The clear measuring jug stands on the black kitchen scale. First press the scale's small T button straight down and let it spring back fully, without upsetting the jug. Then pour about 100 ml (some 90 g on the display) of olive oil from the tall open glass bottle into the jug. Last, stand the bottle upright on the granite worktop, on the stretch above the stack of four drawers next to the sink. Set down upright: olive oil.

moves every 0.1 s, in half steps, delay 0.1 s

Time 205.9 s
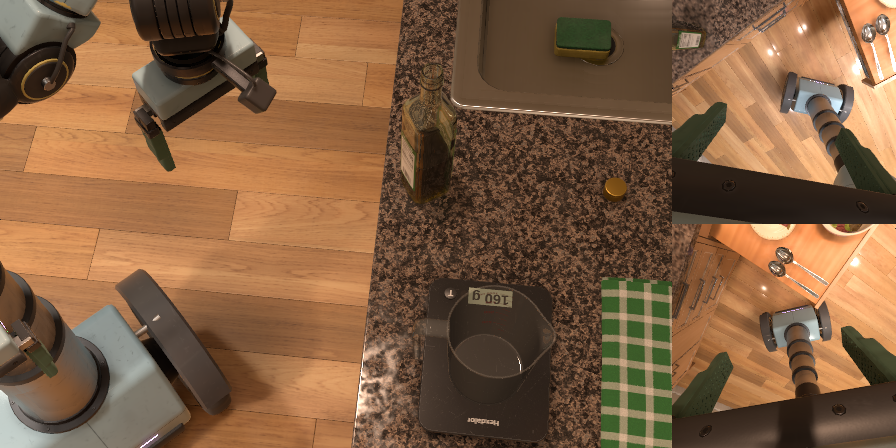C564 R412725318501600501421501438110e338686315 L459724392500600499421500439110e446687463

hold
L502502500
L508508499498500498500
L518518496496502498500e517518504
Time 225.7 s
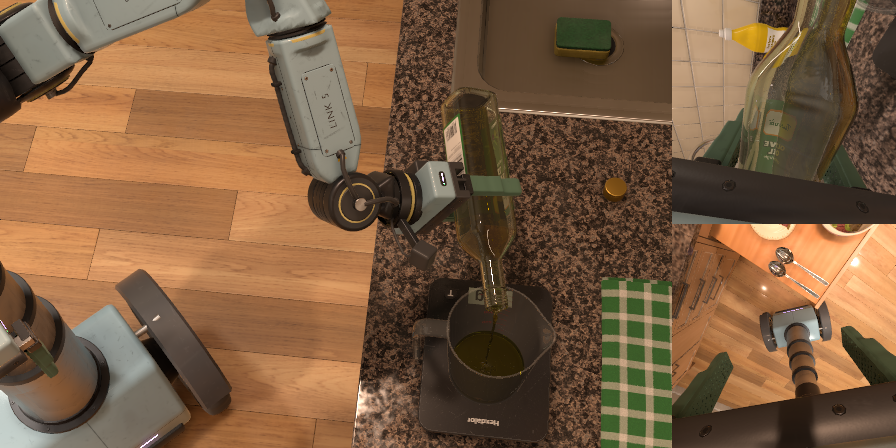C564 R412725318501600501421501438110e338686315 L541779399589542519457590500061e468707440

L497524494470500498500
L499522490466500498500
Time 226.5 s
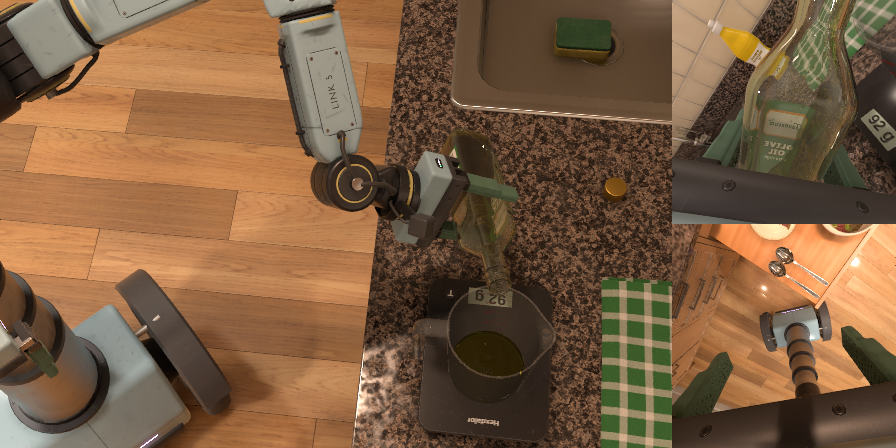C564 R412725318501600501421501438110e338686315 L542786397590543497460581457061e470720456

L503496528464500498500
L503494526466500498500e475572575
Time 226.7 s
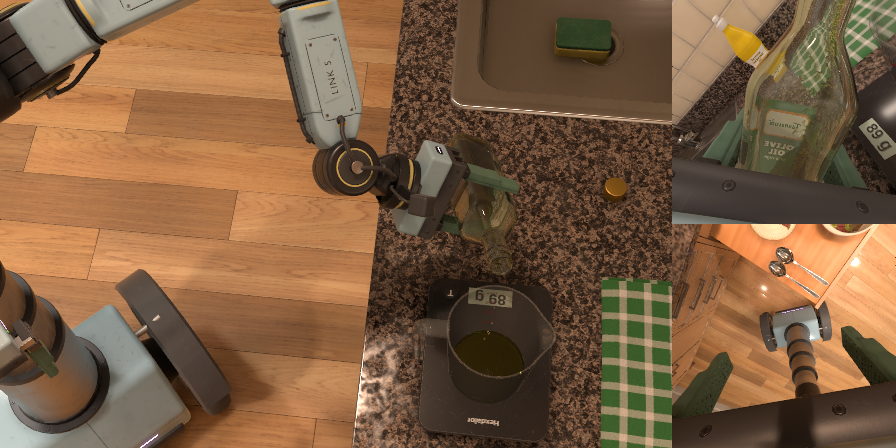C564 R412725318501600501421501438110e338686315 L542786399591541491461574446061e469726464

L503496522468500498500e479536547
L502494520470500498500e484488522
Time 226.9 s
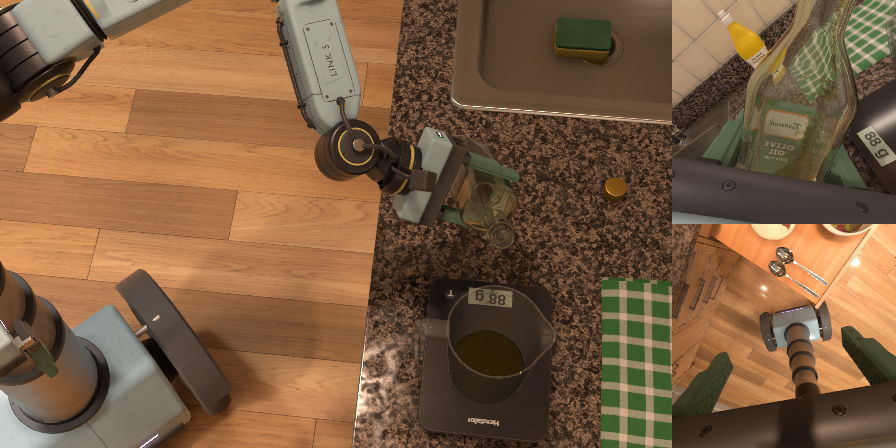C564 R412725319501600501421501438110e338686315 L543786402591539486461566436061e466734473

L503492522470500498500
L503490528468498498500
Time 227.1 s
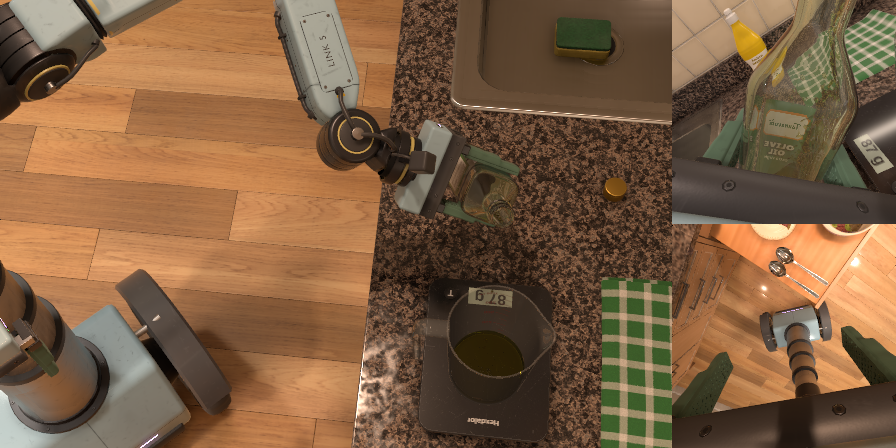C564 R412725319501600501421501438110e338686315 L543786403591537482461560430061e464734476

L504492530466498498500
L506494530466498498500
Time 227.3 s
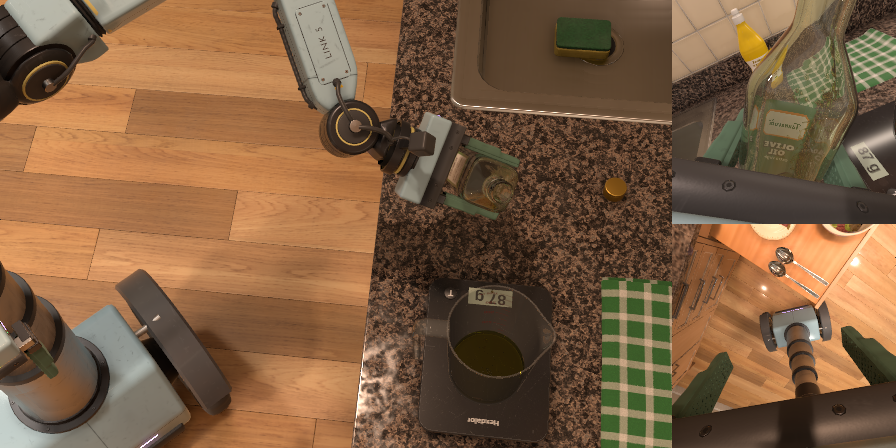C564 R412725318501600501421501438110e338686315 L543785406591533476462549421061e463730477

L505494528466500498500
L503492528466500498500
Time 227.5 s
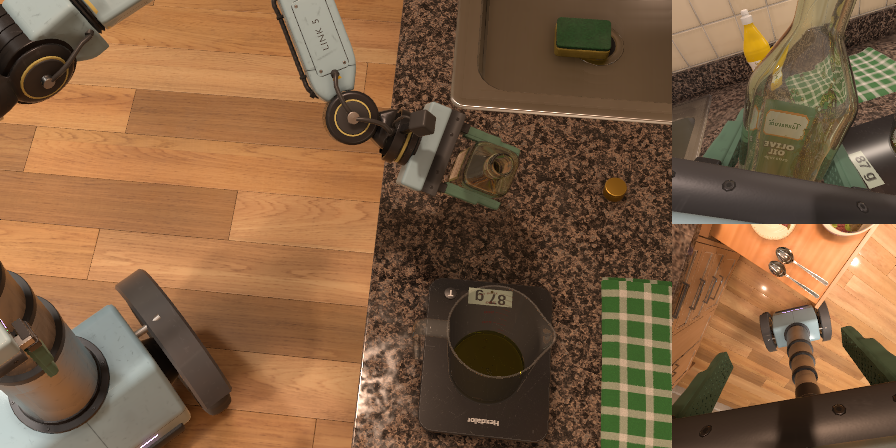C564 R412725319501600501421501438110e338686315 L544785410592529472463538415061e461728478

L501492528466498498500
L503494528466498498500
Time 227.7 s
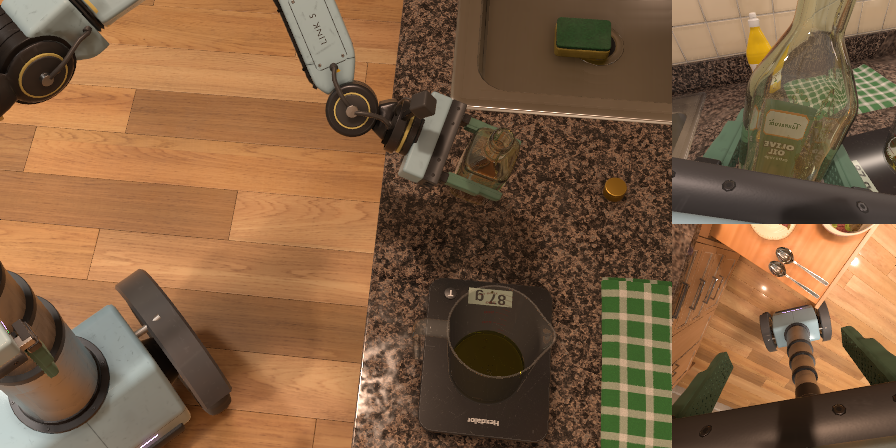C564 R412725318501600501421501438110e338686315 L545785412592526469462529412061e460727480

L503500524468500498500
L502508520473500497500
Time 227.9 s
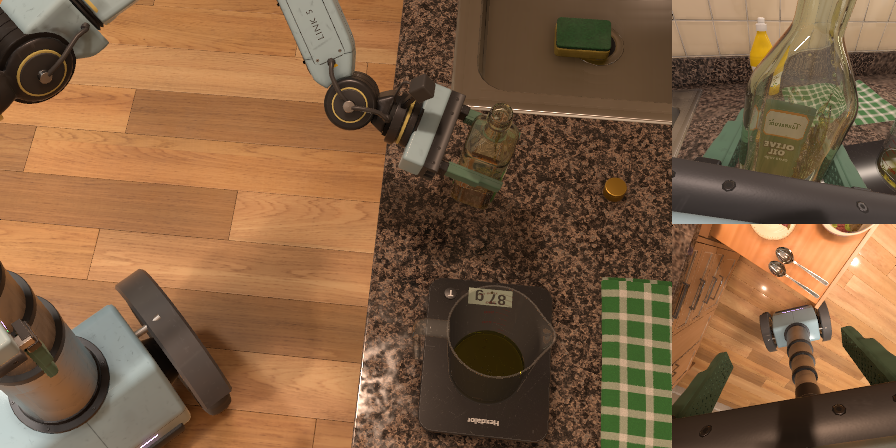C564 R412725318501600501421501438110e338686315 L545784415592519466463515408061e459727481

L502518514482500498500
L501524510488500499500
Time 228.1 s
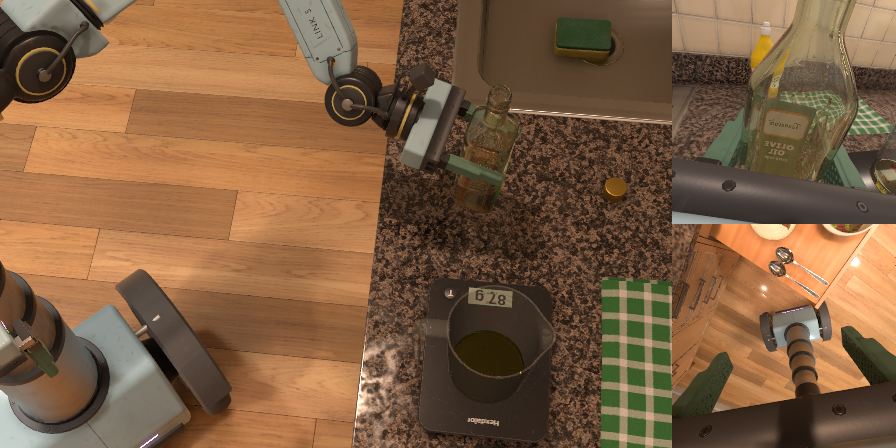C564 R412725318501600501421501438110e338686315 L545785417592515464463505407061e459729482

L501524506
L498518502
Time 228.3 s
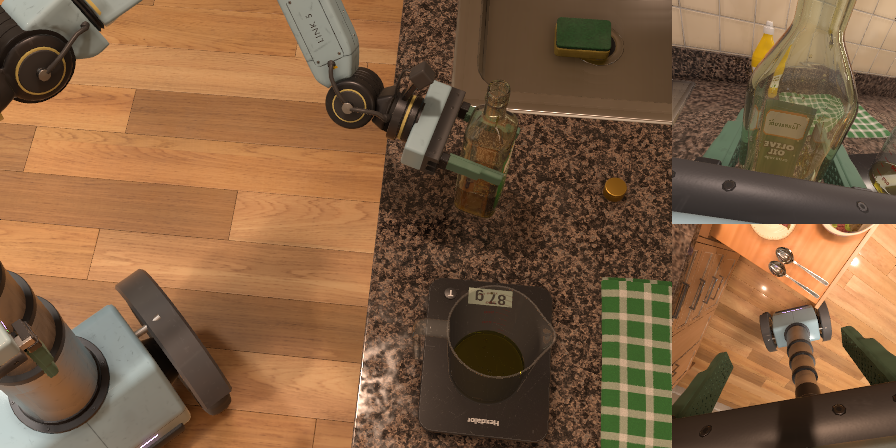C564 R412725318501600501421501438110e338686315 L546788419592513463463501407061e459731482

L498508500500500500500
hold
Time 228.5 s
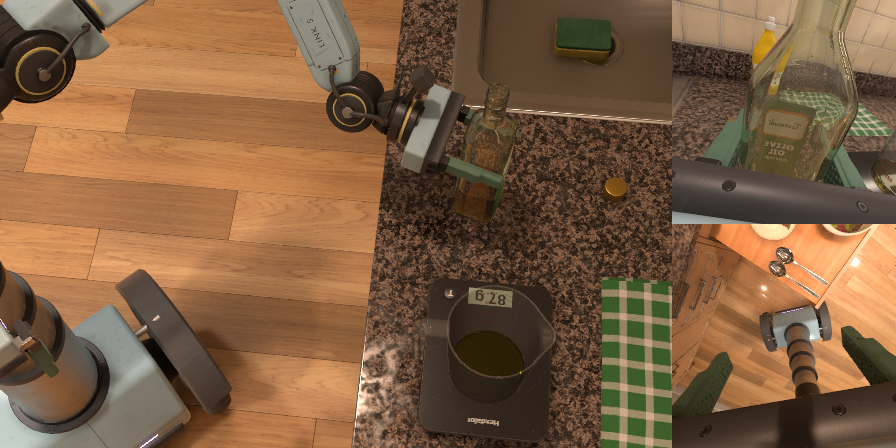C564 R412725318501600501421501438110e338686315 L546790419592513463463500407061e460733482

hold
L500498500
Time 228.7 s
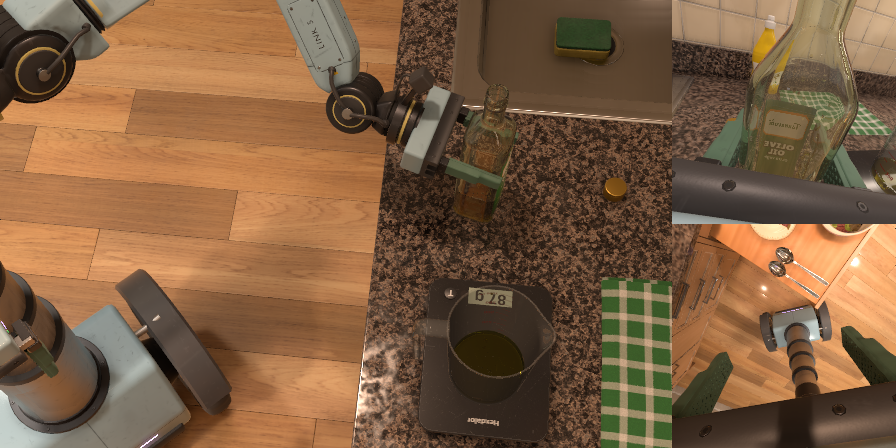C564 R412725318501600501421501438110e338686315 L546791419592513463463500407061e460733482

hold
hold
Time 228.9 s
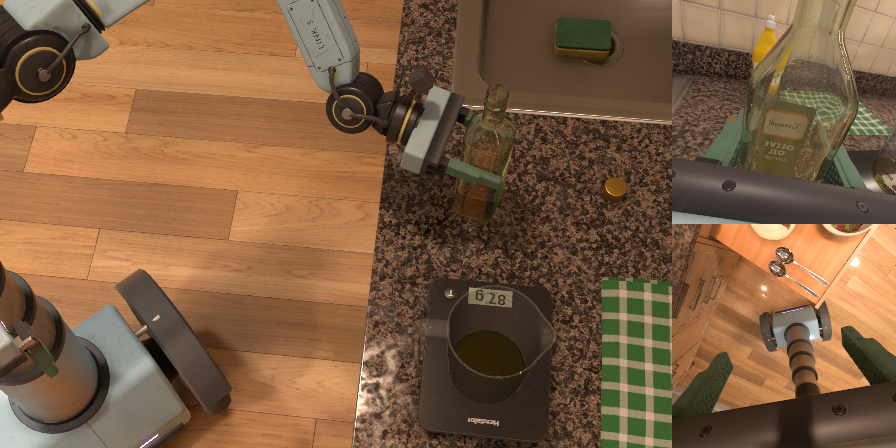C564 R412725318501600501421501438110e338686315 L546791419592513463463500407061e460733482

hold
hold
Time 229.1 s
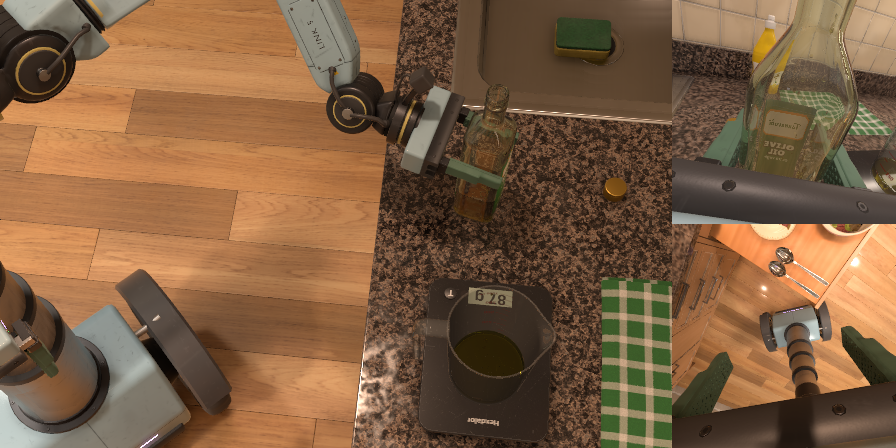C564 R412725318501600501421501438110e338686315 L546791419592513463463500407061e460733482

hold
hold
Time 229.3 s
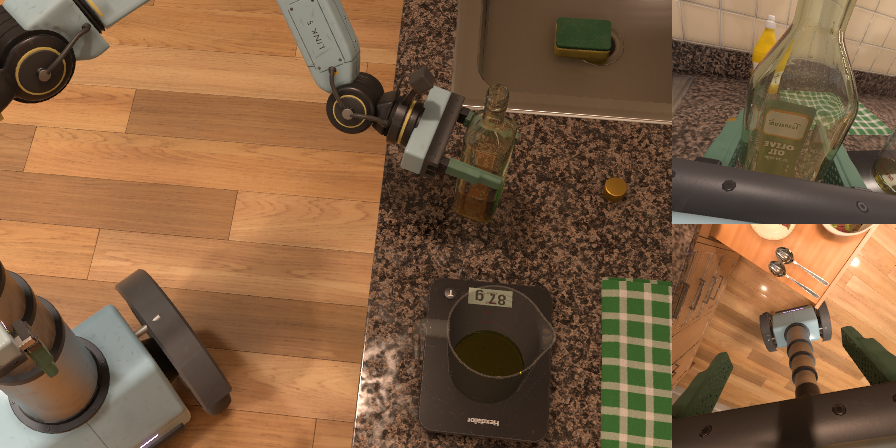C564 R412725318501600501421501438110e338686315 L546791419592513463463500407061e460733482

L498500500
L498504500
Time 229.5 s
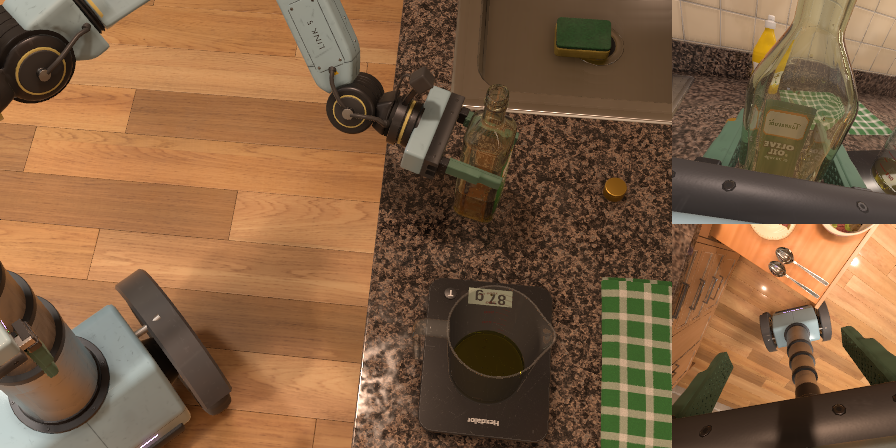C564 R412725318501600501421501438110e338686315 L546791419592513463463500407061e460733482

L500508500
L500510500
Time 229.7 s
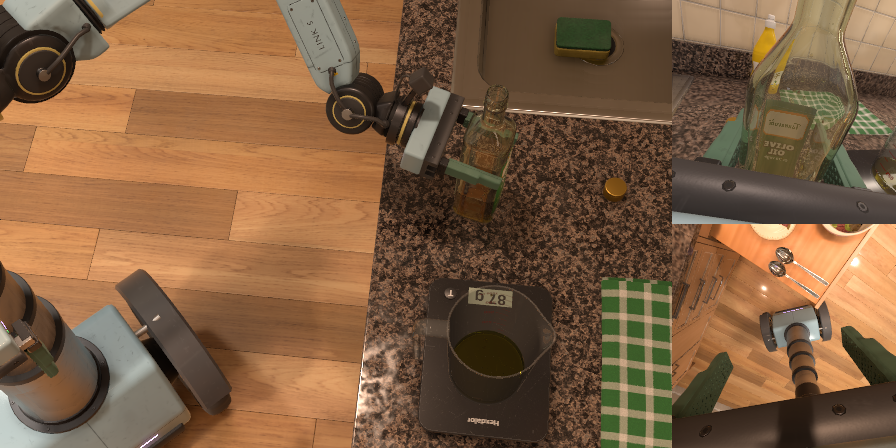C564 R412725318501600501421501438110e338686315 L546791419592513463463500407061e460734482

L498510500
L500498500
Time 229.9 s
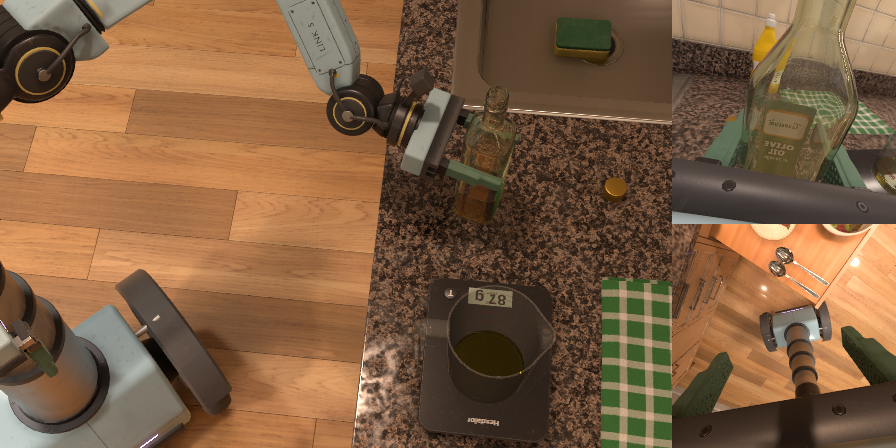C564 R412725318501600501421501438110e338686315 L546792419592512463463500407061e460734482

hold
hold
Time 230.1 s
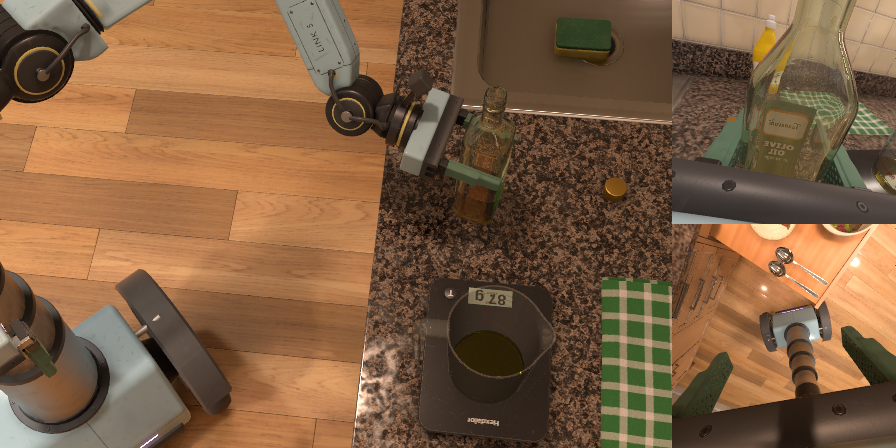C564 R411725318501600501421501438110e338686315 L546792419592512463463500407061e460734482

L498498500
hold
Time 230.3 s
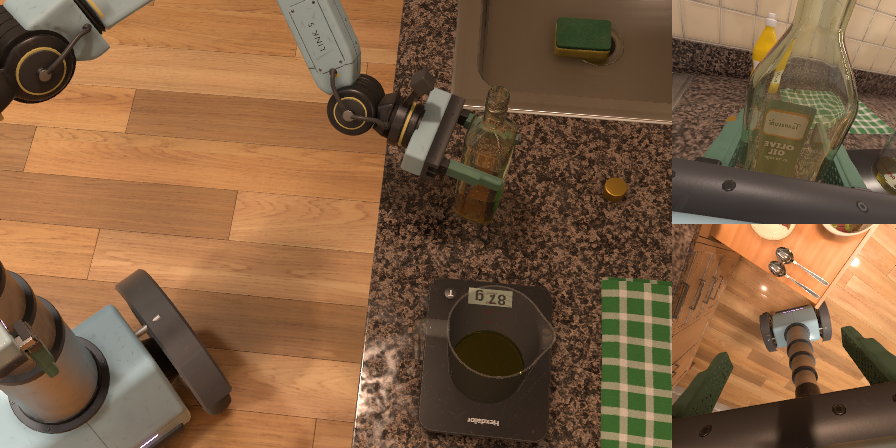C564 R412725318501600501421501438110e338686315 L546792419592513463463500407061e460734482

hold
L498500500500500500540
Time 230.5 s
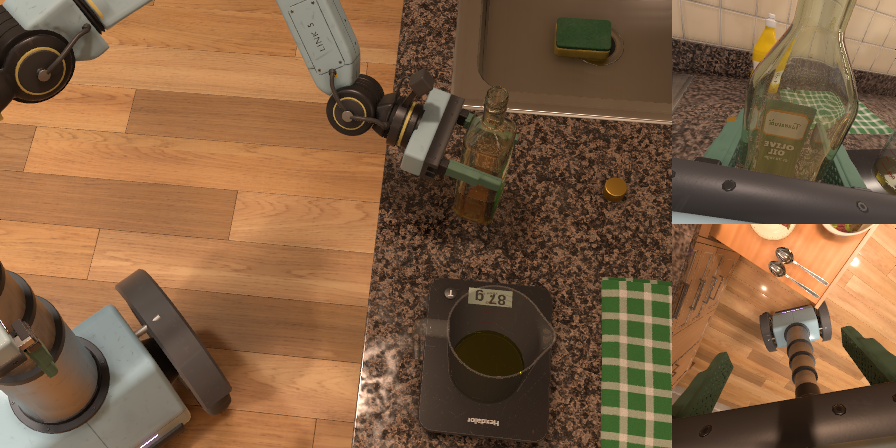C564 R412725318501600501421501438110e338686315 L546792419592512463463500407061e460734482

L498500500500500500540
L498502500500500500540
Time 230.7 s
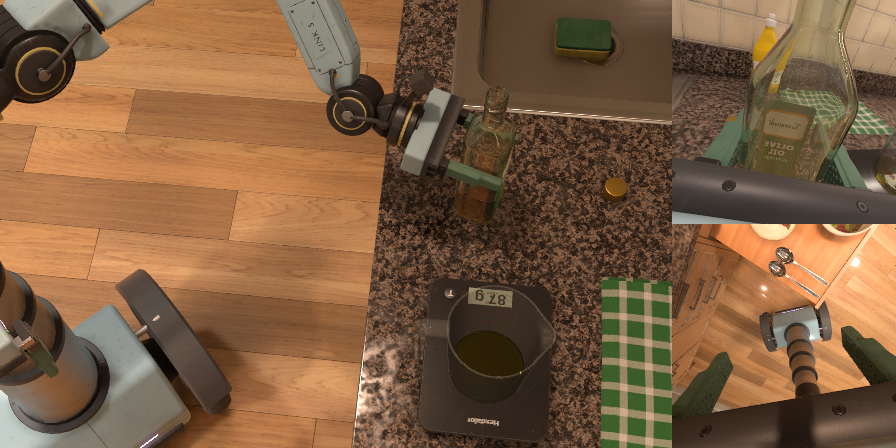C564 R412725318501600501421501438110e338686315 L546792419592512463463500407068e460734482

L500502500500500500527
hold
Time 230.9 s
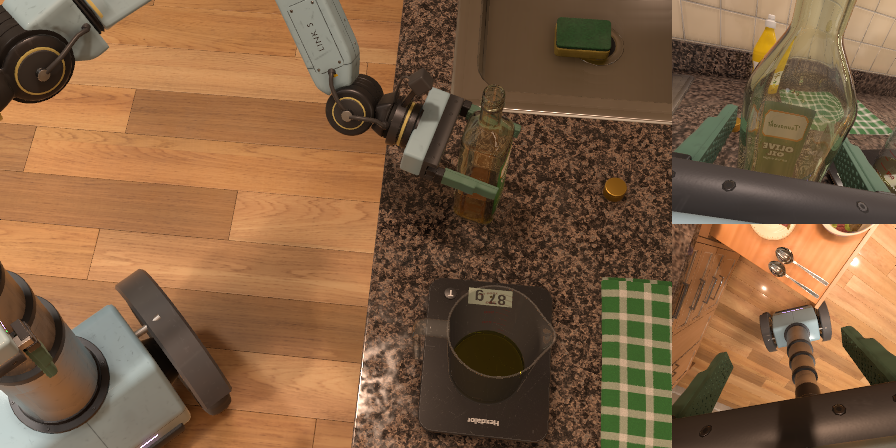C564 R412725318501600501421501438110e338686315 L546792419592512463463500407097e460734482

hold
L498498500
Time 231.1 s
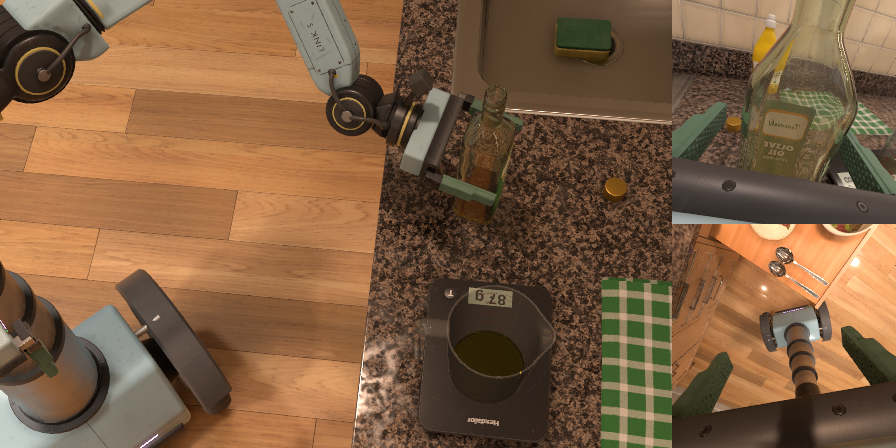C564 R412725318501600501421501438110e338686315 L546792419592512463463500407110e460734482

L490496503
L477492509
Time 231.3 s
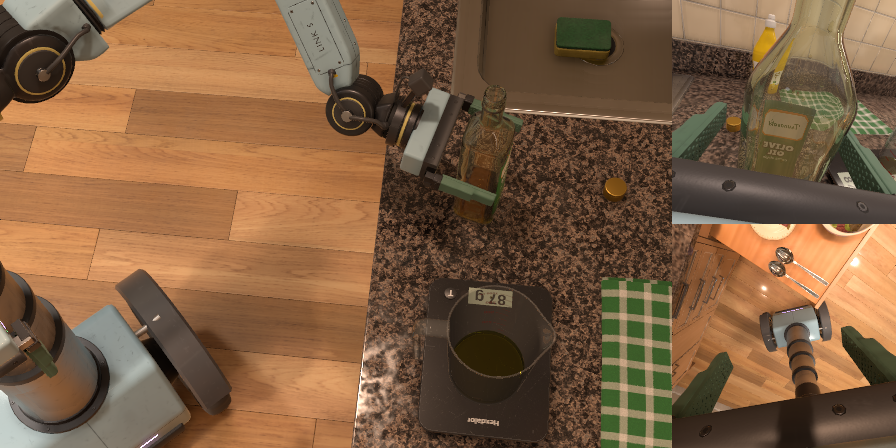C564 R412725318501600501421501438110e338686315 L545792419592512463463500407110e460734482

L460488517
L444482521
